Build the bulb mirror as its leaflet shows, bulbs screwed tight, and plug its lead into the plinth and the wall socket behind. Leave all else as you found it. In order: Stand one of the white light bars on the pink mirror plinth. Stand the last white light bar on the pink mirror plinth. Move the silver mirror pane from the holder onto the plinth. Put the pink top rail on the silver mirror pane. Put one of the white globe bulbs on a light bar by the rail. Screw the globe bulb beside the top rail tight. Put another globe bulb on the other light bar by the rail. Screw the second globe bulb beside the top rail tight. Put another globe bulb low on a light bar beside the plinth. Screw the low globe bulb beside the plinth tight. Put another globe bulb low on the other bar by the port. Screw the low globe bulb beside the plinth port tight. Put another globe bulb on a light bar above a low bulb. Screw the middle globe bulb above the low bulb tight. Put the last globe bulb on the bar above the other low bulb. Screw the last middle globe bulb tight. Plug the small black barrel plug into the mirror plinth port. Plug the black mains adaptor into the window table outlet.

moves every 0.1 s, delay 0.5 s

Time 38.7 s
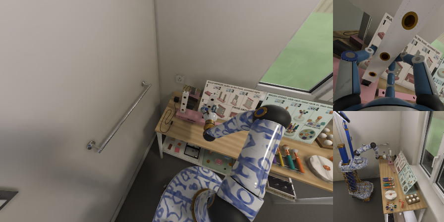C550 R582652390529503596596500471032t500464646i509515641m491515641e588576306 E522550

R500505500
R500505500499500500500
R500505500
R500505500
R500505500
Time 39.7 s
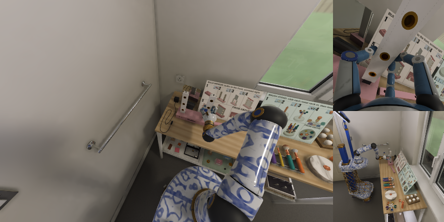C550 R582656390529504596596499471032t500464646i509515641m491515641e588579308 E522550

R500505500
R500505499
R500505499
R500505500
R499505500i498475492m504478492
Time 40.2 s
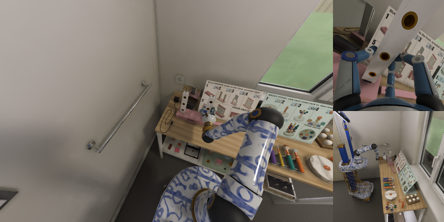C550 R582659390529504595596499471032t500464646i509515641m491515641e589582309 E522550

R499505500
R500505500
R500506499
R500508499
R500500501500500500500
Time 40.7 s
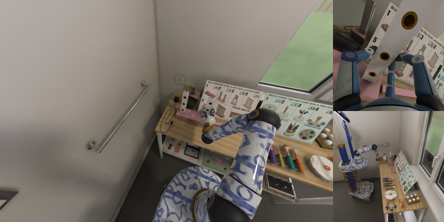C550 R582662390529504595596499471031t500464646i509515641m491515641e589585310 E522550

R500499500499500500500i486483488m512483489
hold
hold
hold
hold
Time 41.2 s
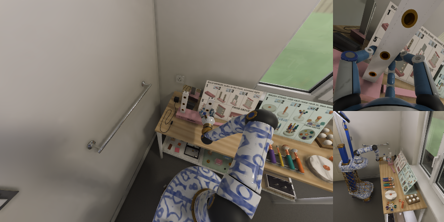C550 R582663390529503596596500471031t500463647i510514641m492515641e589587312 E522550

Rt500527490i488487491m512487491
Rt500511497i496494497m504494497
Rt500499500i501500500m499500500
Rt500498500
Rt500498500i502500500m498500500
Ri503501500m497501500
Rt500496500i508502502m492502502
Rt500489500i522506505m476507505
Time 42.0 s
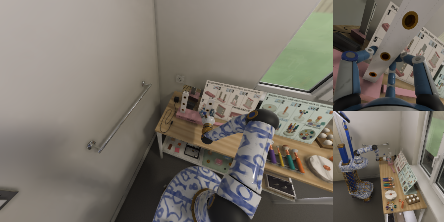C550 R582663390529504596596500471032t500464646i508516641m492516640e589586311 E522550

Rt500486500i526507505m473507505
Rt500492500i521505503m478505504
Rt500499500i512503501m488502501
Rt500503500m494501501
R499500499t500503500i503500500
R498500495i502500500m498500500
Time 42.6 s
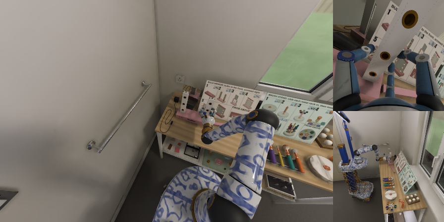C550 R582663390529504595596500471056t500454647i524520645m477521644e589586311 E522550

R497499490
R496498485
R494499481
R495499482
R496499484
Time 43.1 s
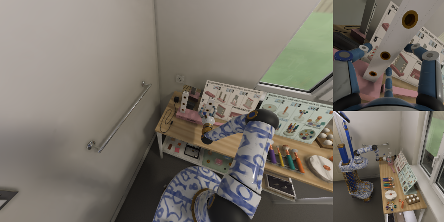C550 R582663389529504596596500471079t500451647i540524646m459524647e589586311 E522550

R498499491
R499500497
hold
hold
R494498489498499497500t500502500i498499500m502499500
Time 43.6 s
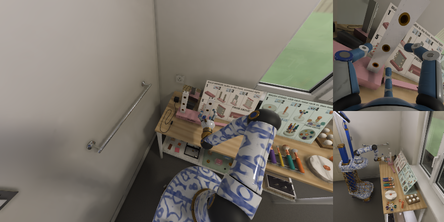C550 R579663381529504596596500471080t500451647i541524646m459524647e590585310 E522550

R487497478497497493500t500508500i493496500m507496500
R483493478494495485500t500512500i490494500m510494500
R481489484490492478500t500512500i490494500m510494500
R483487492488490472500t500512500i490494500m510494500
R487489499488489469500t500504499i496498499m504498499
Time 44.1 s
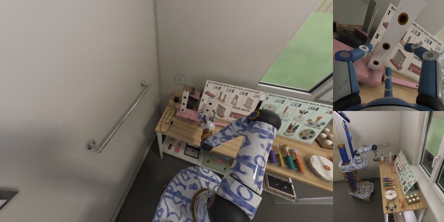C550 R578662379529504596596500471080t500451647i541524646m459524647e590586310 E522550

R490491504487489469500t500513496i485491495m516491495
R491491505487489469500t500504500i497498500m503498500
R493491506488489469500t500506498i494496498m507496498
R495492507488488468500t500514495i483490492m517490492
R496493507488488468500t500498502i503501502m497502502
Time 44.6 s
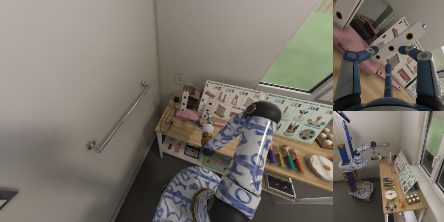C550 R569658370518511598590459488049t500468647i528517646m471516647e582575310 E522550

R496493507488488469500t500493503i507504504
R497492506489487469500
R499491506489486469500
R500490506489486469500m499501500
R500489505489486469500
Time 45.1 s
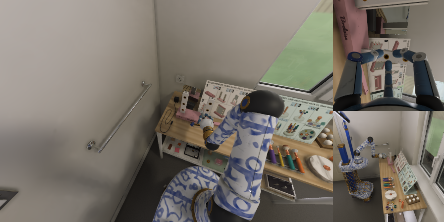C550 R565654373509525597555418516024t500479643i517510643m483510643e567558304 E522550

R500488505489485469500
R501487504489484470500
R501485503489483471500
R501484503489483472500
R501483502488482471500
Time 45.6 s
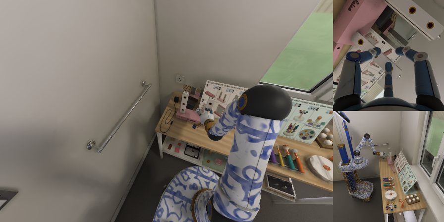C550 R563650376504542590486411543040t500472646i524514647m476514647e556547296 E522550

R501481501488481472500
R501479500488480473500
R500480499488480475500
R500483498490482480500
R501485498492485485500
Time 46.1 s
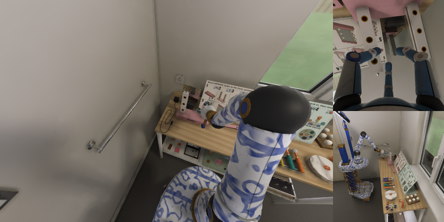C550 R564643378505557582433441545040t500472646i524514647m476514647e548539285 E522550

R501486499493487487500
R501483499493486486500e525499488
R499478497490481483500e520499488
R497474496488475481500e517500488
R498472496487472481500
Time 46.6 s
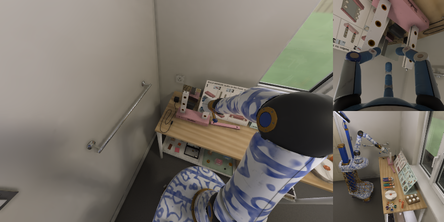C550 R564633377507571570403489521040t500472646i524514647m476514647e549534274 E522550

R498471498487472482500
R498472500486471483500
R500475504486471485500
R503480512488473488500
R506487520489476491500
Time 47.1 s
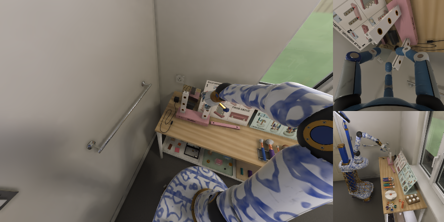C550 R564621375509581558405524480040t500472646i524514647m476514647e561534267 E522550

R509498529492482493500
R511507532495489496500
R510511528498495498500
R508510519500498498500
R503505509500499499500
